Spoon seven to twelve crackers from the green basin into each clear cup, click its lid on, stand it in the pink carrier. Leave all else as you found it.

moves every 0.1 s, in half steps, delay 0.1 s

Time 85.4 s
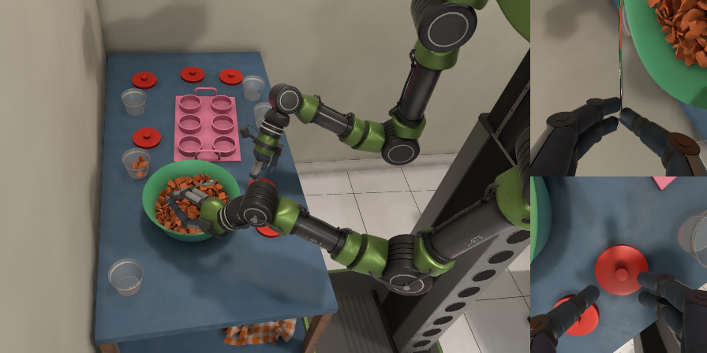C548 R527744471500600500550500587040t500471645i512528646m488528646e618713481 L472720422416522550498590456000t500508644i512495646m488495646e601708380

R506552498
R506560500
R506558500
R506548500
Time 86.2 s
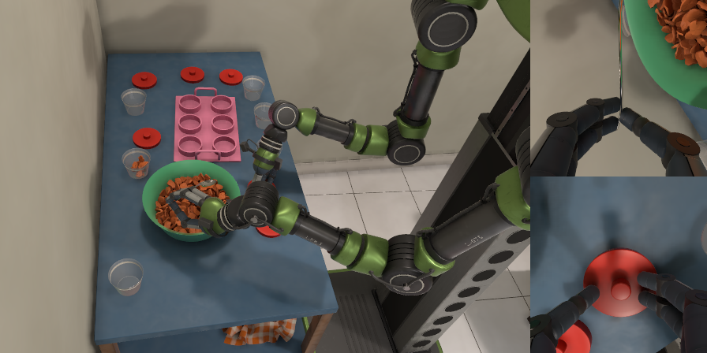C548 R527757471500600500550500587040t500471645i512528646m488528646e622713480 L472720422416522550498590456000t500508644i512495646m488495646e601708380

Rt500505500i500495500
Rm500496500
Rt500505500i500495500m500496500
Rt500505500i500495500m500496500
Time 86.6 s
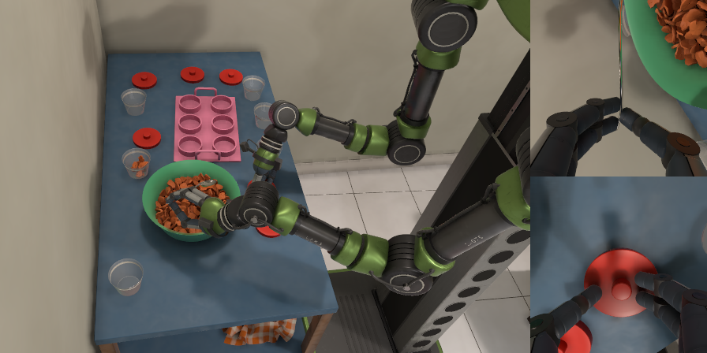C548 R527757470500600500550500587034t500474645i512525646m488525646e622713480 L472720422416522550498590456000t500508644i512495646m488495646e601708380

Rt500505500m500496500
Rt500505500i500495500m500496500
Rt500505500i500495500m500496500
Rt500505500m500496500
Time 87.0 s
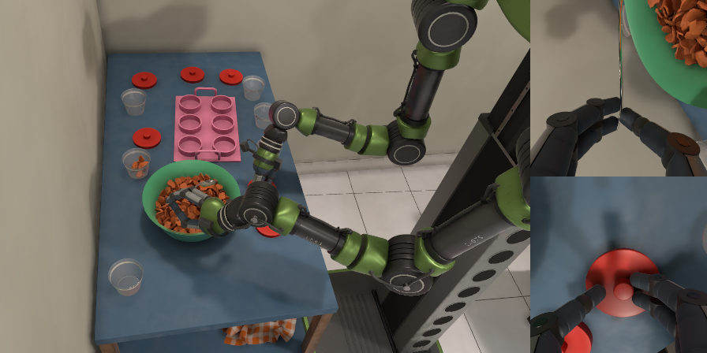C548 R527757470499600500550500587025t500478645i512520646m488521646e622713480 L472720422416522550498590456000t500508644i512495646m488495646e601708380

Rt500505500i500501500m500501500
Rt500505500i500501500m500501500
Rt500505500i500502500
Rt500505500
Rt500505500
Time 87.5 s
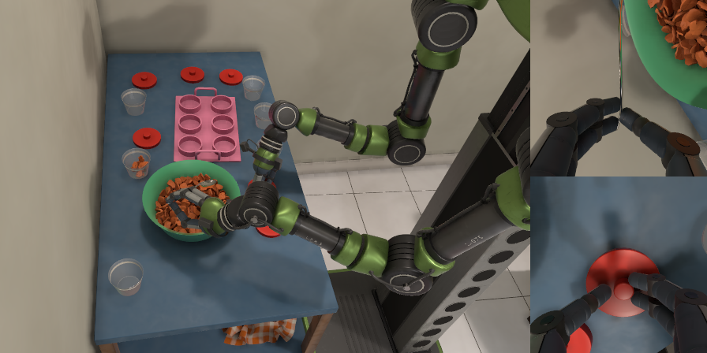C548 R527757470499600500550500587018t500485645i512519647m488520646e622713480 L472720422416522550498590456000t500508644i512495646m488495646e601708380

Rt500505500
Rt500505500
Rt500504498i500495499m500495499
Rt500514492i500485495m500485495
